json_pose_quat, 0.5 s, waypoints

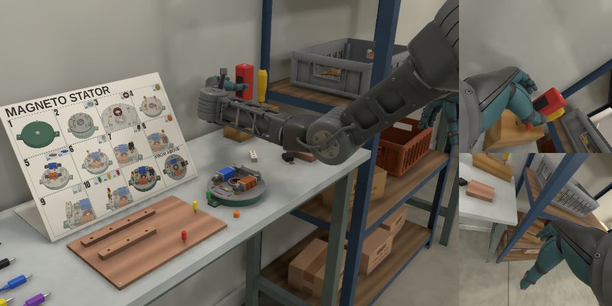R 384 -29 109, 0 0 -100, 100 1 0, 96, tips 15 -12 123, 21 106 124, 4 106 125, -13 107 122. L 728 420 178, 51 -86 -10, -86 -51 -1, 61, tips 15 -9 125, 21 -85 126, 4 -85 125, -13 -86 122. Base. Camera -503 779 529, 88 -25 -41, -27 -96 1
{"right": {"position": [0.384, -0.029, 0.109], "rotation": [0.001, -0.704, -0.710, 0.002], "gripper": 0.096, "thumb": [0.015, -0.012, 0.123], "index": [0.021, 0.106, 0.124], "middle": [0.004, 0.106, 0.125], "ring": [-0.013, 0.107, 0.122]}, "left": {"position": [0.728, 0.420, 0.178], "rotation": [0.331, 0.643, -0.369, 0.584], "gripper": 0.061, "thumb": [0.015, -0.009, 0.125], "index": [0.021, -0.085, 0.126], "middle": [0.004, -0.085, 0.125], "ring": [-0.013, -0.086, 0.122]}, "base": [0.000, 0.000, 0.000]}

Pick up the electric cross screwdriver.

{"right": {"rotation": [0.000, -0.707, -0.707, 0.000]}, "left": {"position": [0.728, 0.420, 0.171], "rotation": [0.330, 0.644, -0.370, 0.583], "gripper": 0.062, "thumb": [0.015, -0.008, 0.125], "ring": [-0.013, -0.085, 0.122]}}
